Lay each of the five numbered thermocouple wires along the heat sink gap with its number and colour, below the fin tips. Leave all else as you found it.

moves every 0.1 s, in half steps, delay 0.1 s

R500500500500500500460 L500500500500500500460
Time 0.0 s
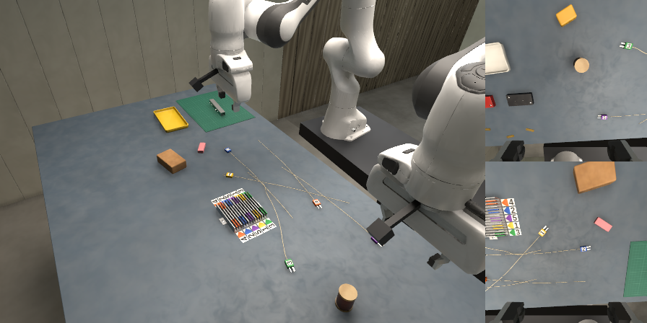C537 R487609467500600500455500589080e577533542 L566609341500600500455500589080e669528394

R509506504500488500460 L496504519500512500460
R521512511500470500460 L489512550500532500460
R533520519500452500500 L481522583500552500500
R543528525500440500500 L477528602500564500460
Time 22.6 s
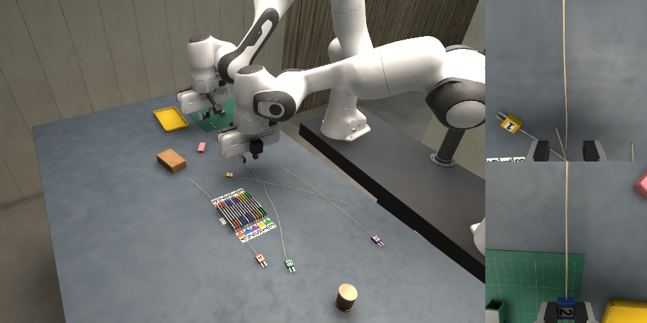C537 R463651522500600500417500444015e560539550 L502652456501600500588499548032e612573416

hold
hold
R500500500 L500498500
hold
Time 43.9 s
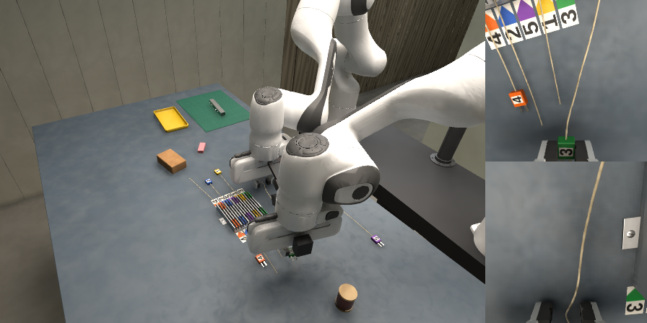C537 R512661436500600500408500460026e567547521 L524650368500600500596500528015e631548385

hold
R500500500500500500492
hold
hold
hold
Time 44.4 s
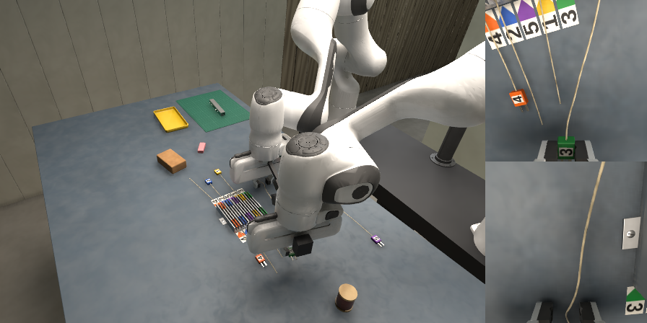C537 R512661436500600500408500460018e567547521 L524650368500600500596500528015e631549385

R500500500500500500492
hold
R500500500500500500496
hold
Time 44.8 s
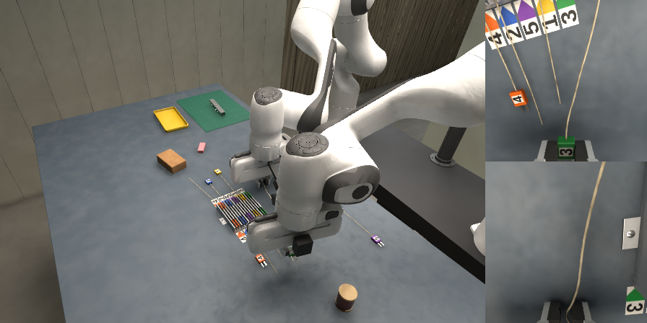C537 R512661436500600500408500460002e567547521 L524650368500600500596500528015e630549385

R500500500500500500497
hold
hold
hold
R500492500
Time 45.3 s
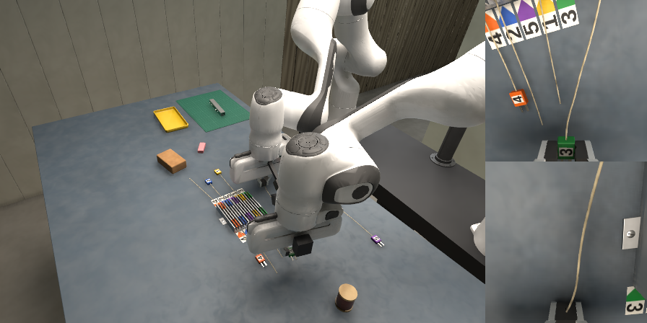C537 R512661436500600500408500460000e567547521 L524650368500600500596500528015e630549385

R500478500500504500500 L500500500500502500500
R493462504500506500500 L501498504
R480450509500506500500 L500498510500496500500
R455456519500502500500 L502498524500488500500
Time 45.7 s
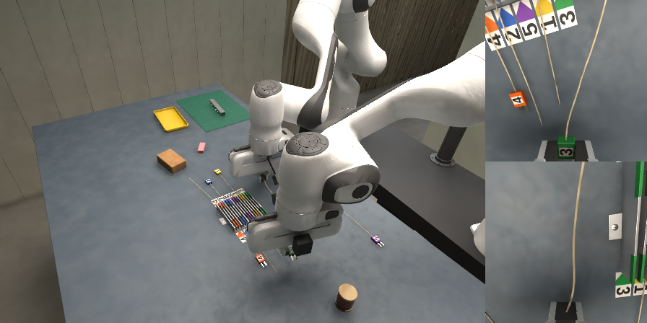C537 R511655437500600500407500462000e568545523 L524650368500600500596500528015e631548385

R428474528500494500500 L504500540500478498500
R415496531500486498500 L504502550500472498500
R416508526500482498500 L503508555498472500500
R432516518500482500500 L501512545498476500500
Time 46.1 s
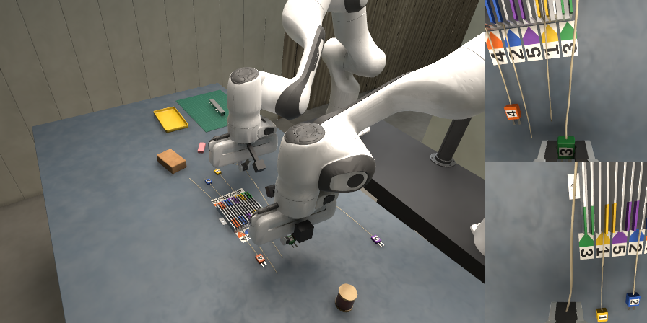C537 R496650442500600500410500456000e565546525 L524650378500600500590500544015e631547388

R458526512500486502500 L501518529500484500500
R479526507500492502500 L500516510500492500500
L502508500
L501502498
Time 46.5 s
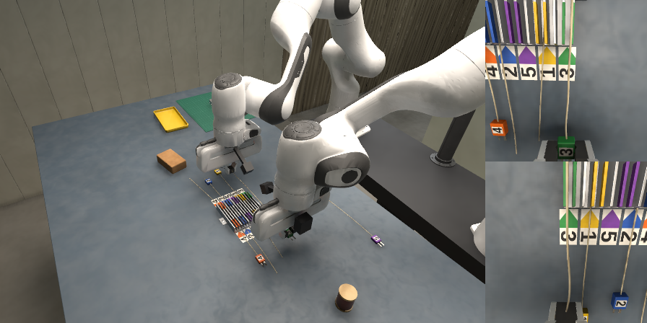C537 R488655444500600500415500448000e559550524 L524653384499600500585501553015e630548391

hold
hold
R498506500 L501508496
R496512501 L499516494
R498518500 L499524494
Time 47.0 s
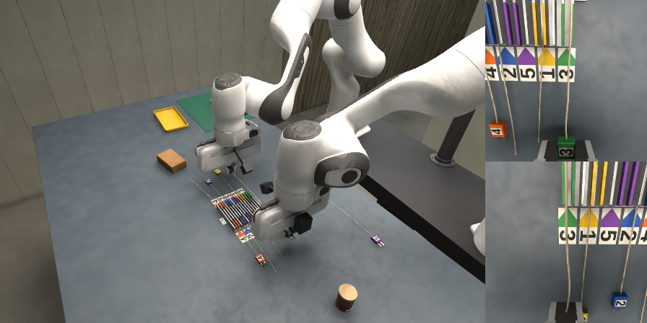C537 R488655444500600500414500448000e559551524 L524654384499600500585501553015e630548391

R498518500 L501524496
R500516500 L501522496
R500514500 L499518496
L501512496
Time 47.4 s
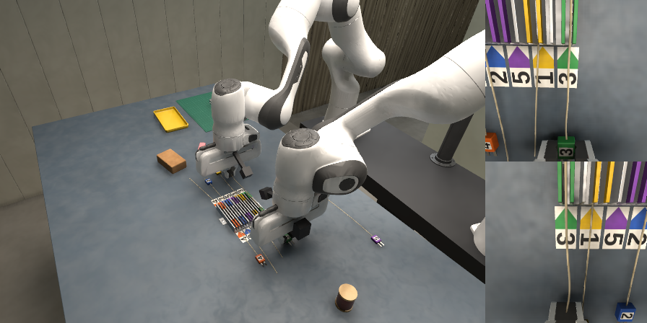C537 R487659444500600500414500448000e558552523 L524658384499600500585501553015e628550390

hold
R500500500
hold
R500500500500500500526
hold
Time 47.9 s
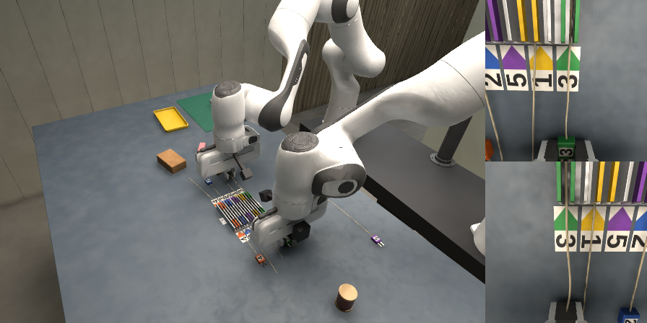C537 R487660444500600500414500448000e557553523 L524660384500600500585501553015e627550390

hold
hold
hold
L500500500
hold
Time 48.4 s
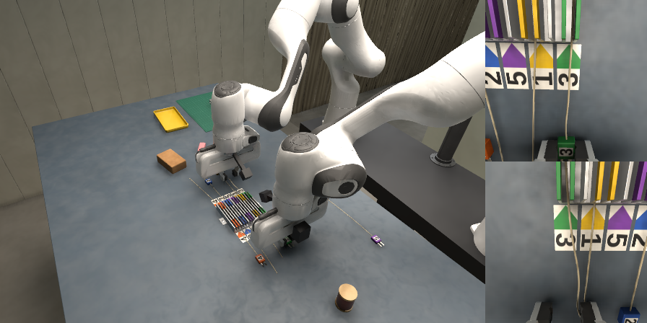C537 R487660444500600500414500448026e557553523 L524660383500600500585501553015e627550390

R496494507
R490490517
R479492534
R469498551
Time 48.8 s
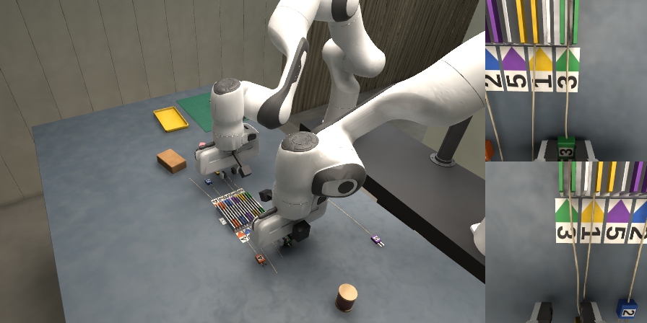C537 R486658446500600500415500448026e557552524 L524660384499600500585501553015e627550390

R462500563
R462498565
R465492560
R472490548
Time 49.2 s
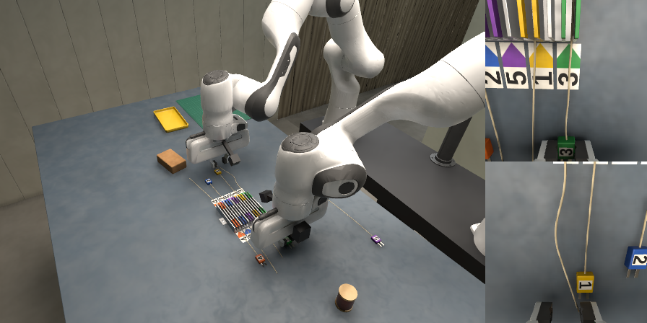C537 R478658460500600500415500448026e556550529 L524660383500600500585501553015e627550390

R485494524
hold
hold
hold
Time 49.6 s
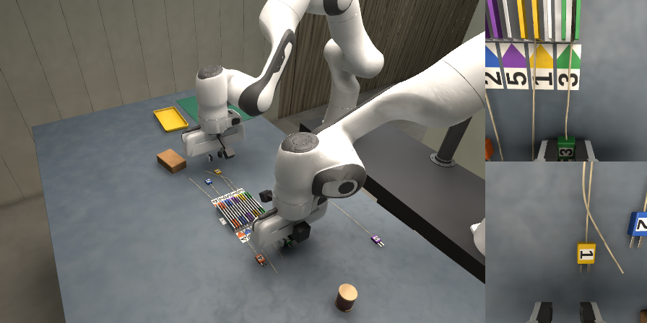C537 R475657464500600500414500448026e556549531 L524660383500600500585501553015e627550390

R500500502
L500500500502500500517
hold
hold
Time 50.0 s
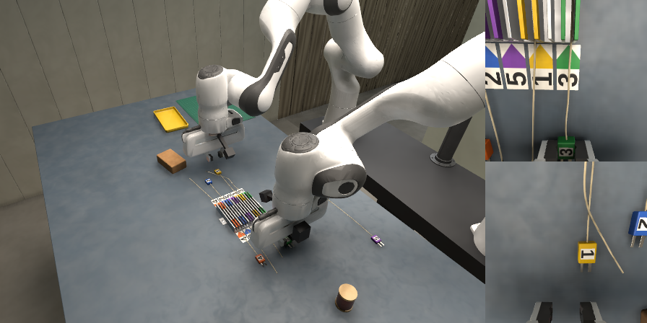C537 R475657465500600500414500448026e556549531 L524660383500600500585500553015e627550390

L500500500
hold
hold
R500498500
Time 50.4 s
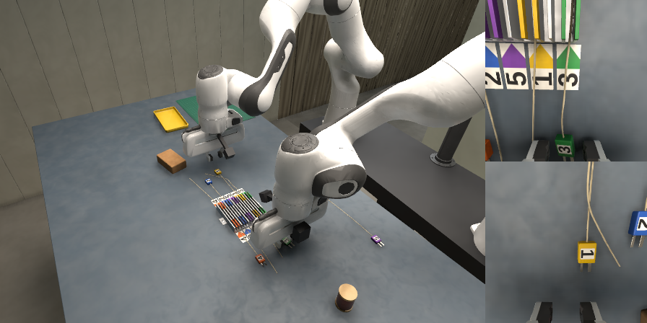C537 R475657465500600500414500448026e556549531 L524660383500600500585500553032e627550390

R500490500 L500488500
R500478498 L500474500
R507462496 L506452501
R519450495 L518438500
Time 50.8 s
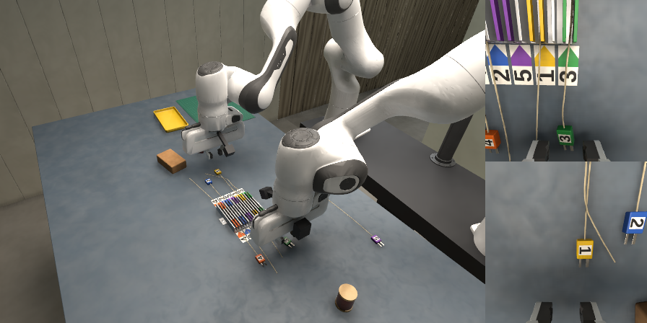C537 R475654464500600500414500448026e556548532 L524656383500600500585500553032e628549390

R549454488500496500500 L541440500500502500500
R575466478500492500500 L564460503
R592484474502492500500 L579482504500504498500
R593494476500492500500 L583492503500506498500
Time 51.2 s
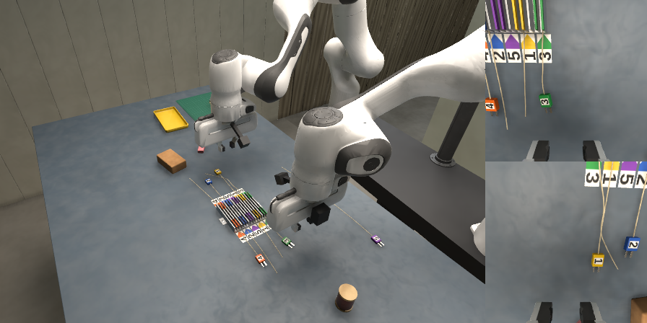C537 R488645461500600500416500445026e564542534 L535645384499600500585500552032e639541392

R593500476500492498500 L583498503
R594500473500492498500 L582500501500504500500
R594500473500492500500 L581502503500504500500
R595500475502492500500 L581500503500504498500
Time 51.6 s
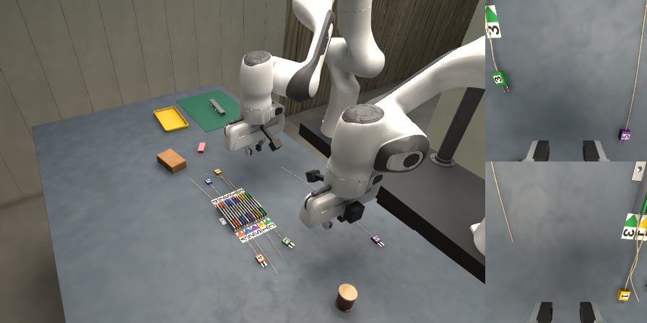C537 R508645455500600499420499440026e573536536 L553645384499600500587501549032e652533395

R592500474502492500500 L581500503500504498500
R594502473500492498500 L582502501501504498500
R589514476500492498500 L577514502501504498500
R577526479500494500500 L566526502500504500500
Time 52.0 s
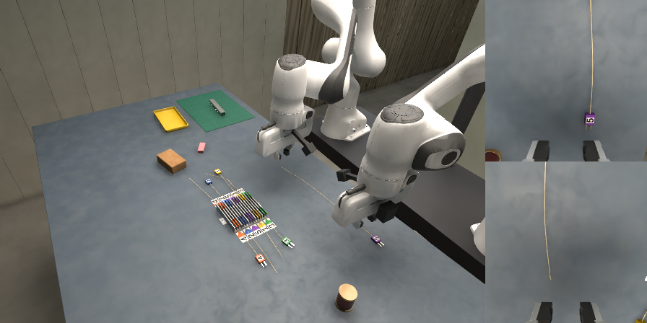C537 R529645450500600500423500436026e581533537 L571645385499600500589500546032e666528400

R552534485500496500500 L546534501
R527534493 L525534500
R508526498 L508524500
L504510499500500498500
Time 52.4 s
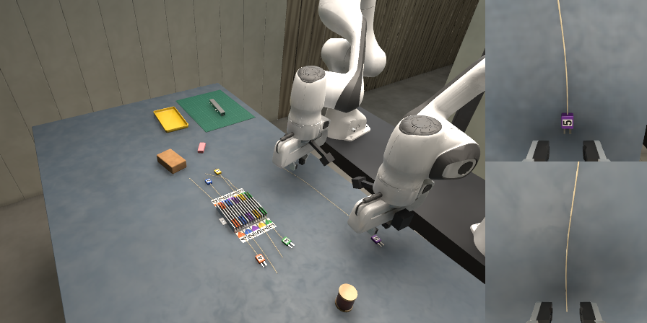C537 R539652447500600500425500434026e582534535 L579652385499600500589501545032e670528401

L500500500
hold
R500500500
hold
R500508498 L500508500
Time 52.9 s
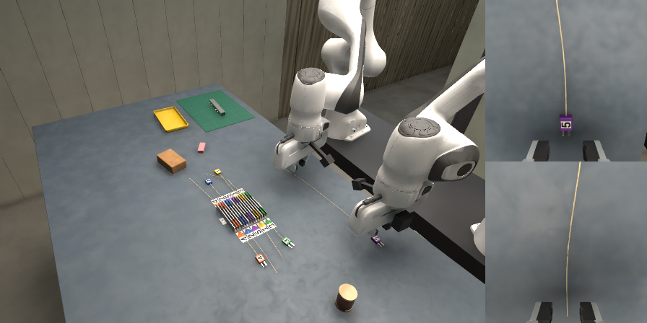C537 R539653447500600500425500434026e582534534 L580653385500600500589500545032e669528400

R500524500 L500524500
R500536500 L500536500
R500534500 L500532500
R500522500 L500522500
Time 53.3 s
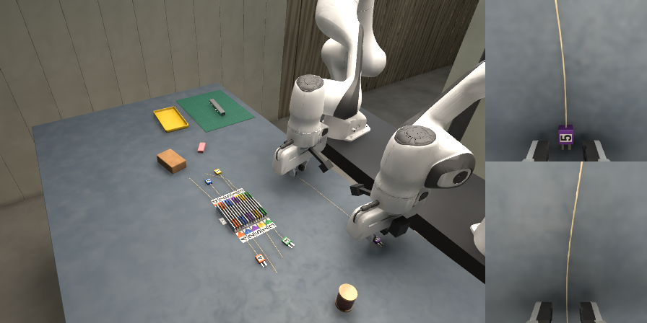C537 R539658447500600500425500434026e580536532 L580658385500600500590500544032e665529399

R500512500 L500514500
R500506500 L500508500
hold
hold
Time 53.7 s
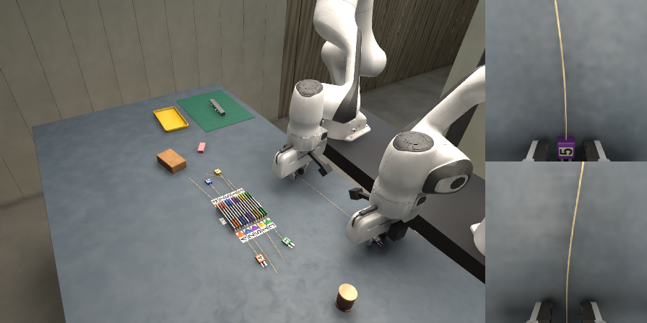C537 R539660447500600500425500434026e578537531 L580661385500600500589500545032e662529398

hold
L500500500500500500468
hold
hold
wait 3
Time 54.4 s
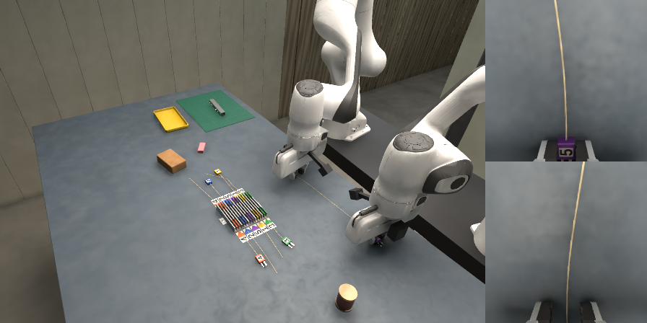C537 R539660447500600500425500434026e578537531 L580661385500600500589500545015e662529398

L500496500
L500486500
L500474500
L500464500
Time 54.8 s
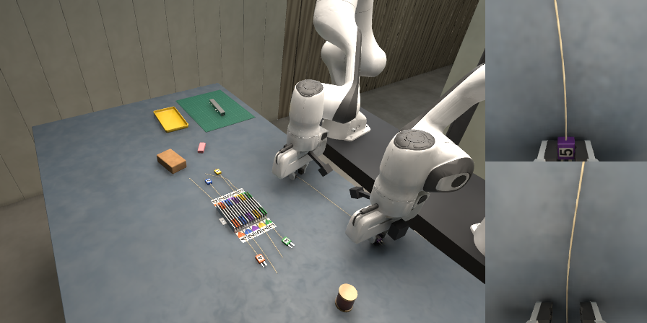C537 R539660447500600500425500434026e578537531 L580659385500600500590500545015e663529398

L500462500
L498464500
L500474500
L500488500
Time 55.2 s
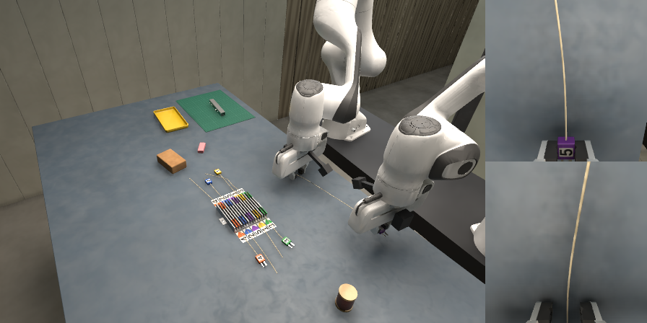C537 R539660447500600500425500434026e578537531 L579651385500600500590500545015e670528401

hold
hold
hold
R500502500500500500492
hold
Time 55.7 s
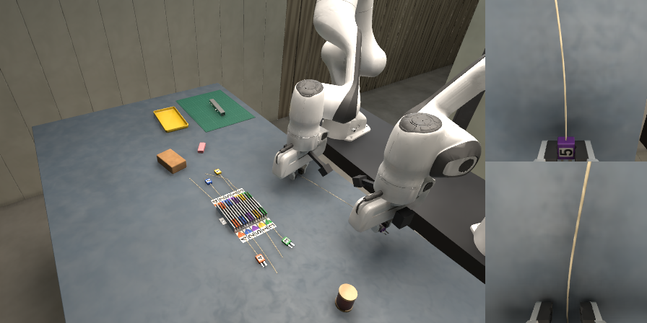C537 R539660447500600500425500434026e578537531 L579650385500600500589500545015e671527401

R500500500
hold
R500500500500500500492
hold
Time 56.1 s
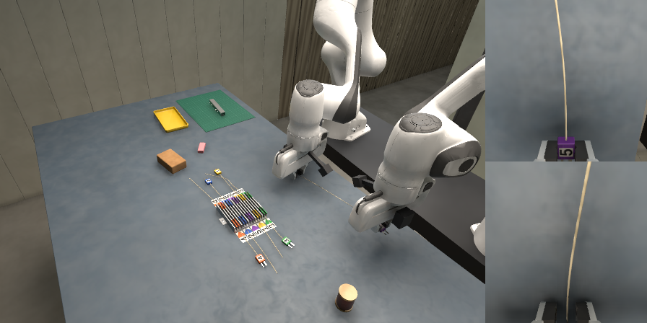C537 R539661447500600500425500434018e578537531 L579650385500600500589500545015e671527401

R500500500500500500496
hold
R500500500500500500497
hold
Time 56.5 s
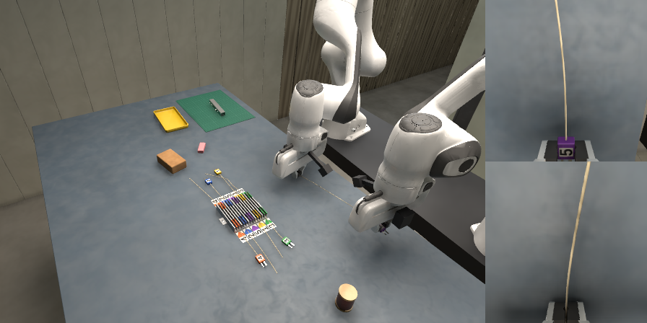C537 R539661447500600500425500434002e578537531 L579650385500600500589500545015e671527401

R500494500
R500480500 L500498500500498500500
R491464498500504500500 L493496498500496500500
R470452497500510500500 L473496492500496500500
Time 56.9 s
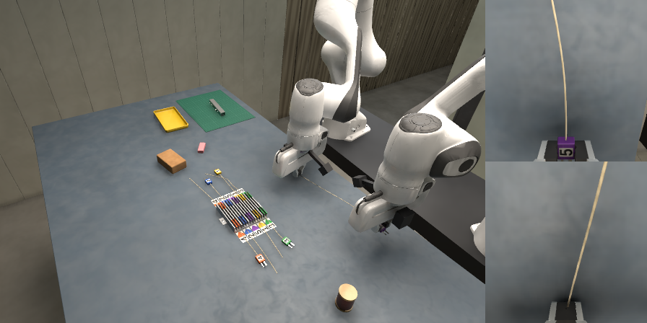C537 R539659447500600500425500434000e579536531 L579650385500600500589500545015e671527401

R445454495500514500500 L447498486500494500500
R421468490500516500500 L424498481500492500500
R408486487501514498500 L408498477500494500500
R402498487500512498500 L402500476500496500500
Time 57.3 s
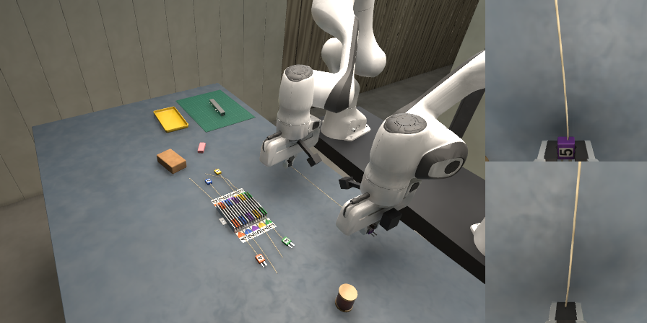C537 R528650446499600500419499441000e578536533 L569649383500600500587500549015e663529398

R402500487500508500500 L402502478
R402500487500506502500 L402502478
R400502485e459536473 L402502476
R402504487 L402500476500502502500
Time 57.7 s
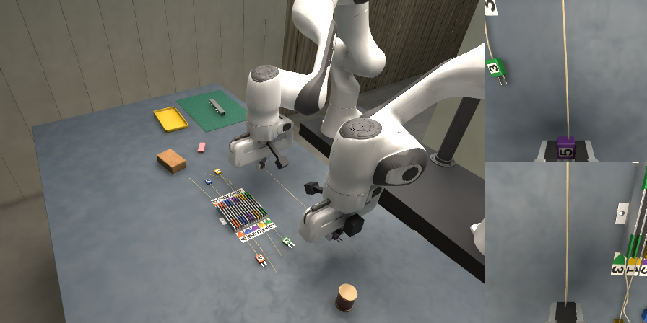C537 R508649442500600500415500447000e568542528 L547649378501600500586499551015e647536392

R404504486500502502500 L404502476
R406510488 L408508479
R420520491 L424514481
R447528494498502500500 L449520486
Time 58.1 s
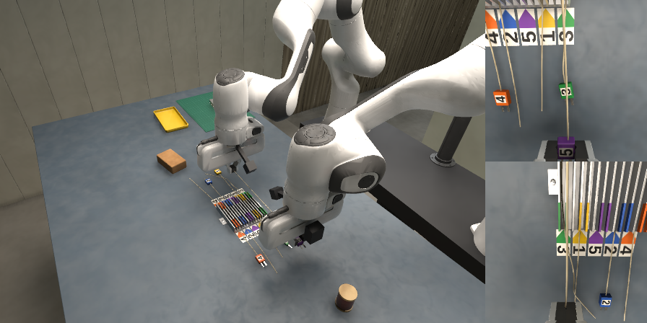C537 R487650438500600500415501448000e558552522 L526650374501600501587499550015e632546388

R473526498 L473520490
R488516503 L491512496498502500500
R495506503500500502500
L503498497
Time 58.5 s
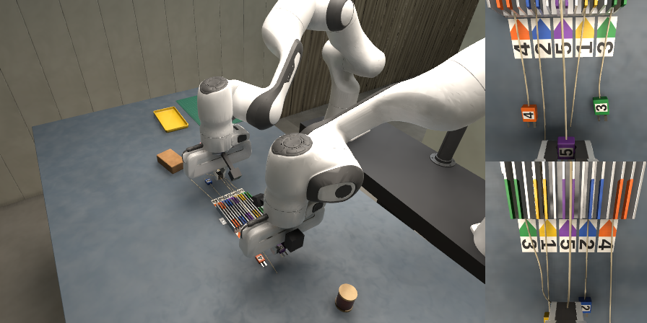C537 R480654437501600500414501448000e554558520 L518653373500600500587500549015e626553386

hold
hold
R499506504 L503508497
R501512504 L505516497
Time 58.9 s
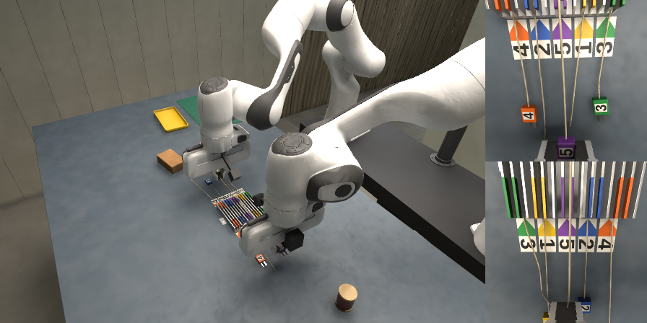C537 R480654437500600500414500448000e554558520 L518653373500600500587500549015e626552386

R501518504 L505522497
R499520504 L503522497
R499520504 L501524498
R499518502 L501522498
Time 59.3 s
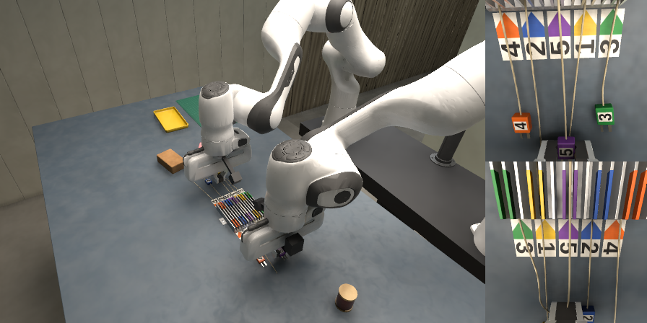C537 R480658437500600500414500448000e553559519 L519658373500600500587500549015e625554386

R500512502 L501512498
hold
hold
hold
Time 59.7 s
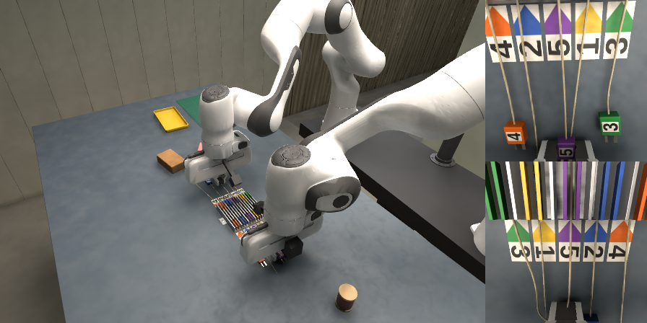C537 R480660437500600500414500448000e553560519 L519660373500600500587500549015e624555386

R499500502500500500520 L501500498500500500517
hold
hold
hold
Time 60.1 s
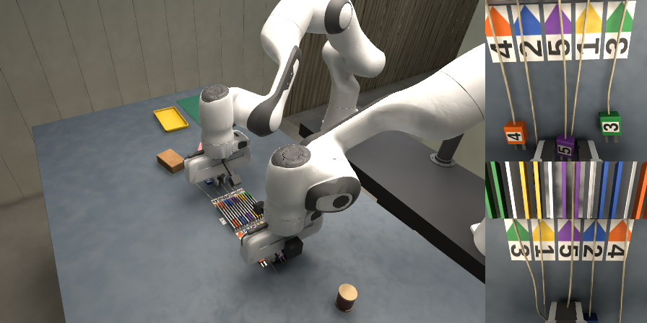C537 R480660437500600500414500448000e553560519 L519660373500600500587500549031e624555386

hold
hold
R501498498 L500498500
R502488500 L500486500
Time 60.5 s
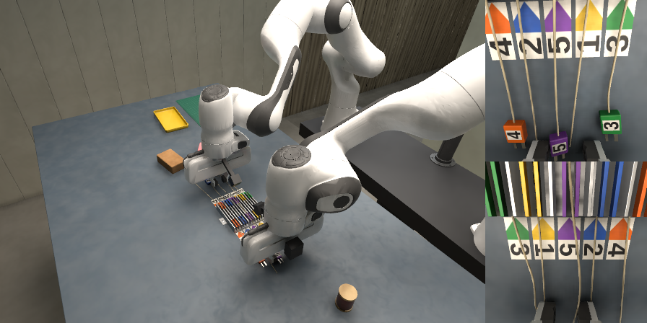C537 R480660437500600500414500448020e553560519 L519660373500600500587500549032e624555386

R502472500 L502470500
R502450501 L506450499
R509438504 L514438497
R524434515 L535434493500498500500
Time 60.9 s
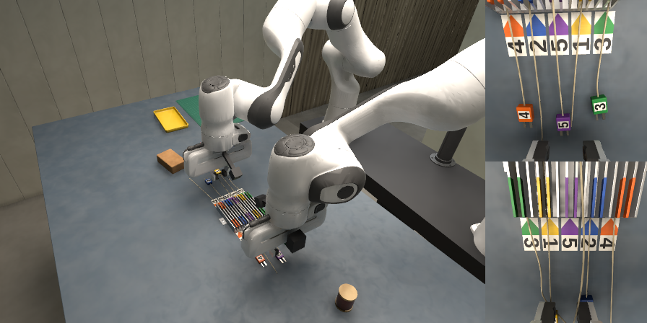C537 R481652438500600500414500448020e554557520 L520652372500600500587500549032e627552386

R539438524 L557438490
R548452529 L575452486
R555468532 L583468484
R560484535 L591482484
